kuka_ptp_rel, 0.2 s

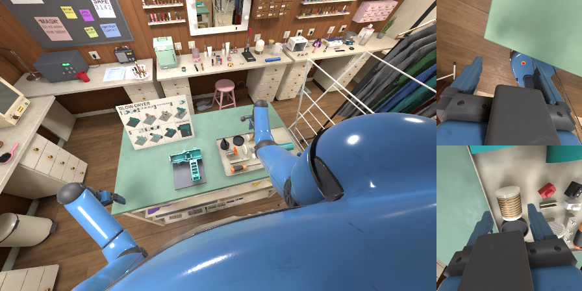R joints 31 38 52 0 -90 70, 566 -510 85, -1 0 -100, -98 19 1, 65. L joints 23 8 105 0 -112 -23, 441 371 121, 1 0 -100, 1 -100 0, 94. Torso joints 827. Base. Camera 95 -29 860, 50 -23 -83, -42 -91 0

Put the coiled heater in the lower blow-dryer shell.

R: PTP_REL {A1 -0.10, A2 0.08, A3 -2.21, A4 -0.01, A5 2.13, A6 0.11}
